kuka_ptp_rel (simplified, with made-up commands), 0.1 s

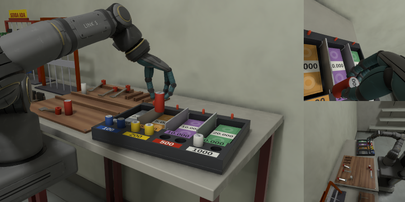R joints 126 72 118 129 -87 75 54, 336 -249 129, 1 0 -100, 75 -67 0, 19, tips 11 26 106, 19 57 107, 2 59 107. Torso joints 441. Base. Camera -235 -670 324, 76 59 -29, 61 -79 -1

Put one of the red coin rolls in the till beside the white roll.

PTP_REL {A1 0.94, A2 1.74, A3 -1.67, A4 -2.15, A5 -0.33, A6 -1.18, A7 -4.92}
GRIP(5.0)
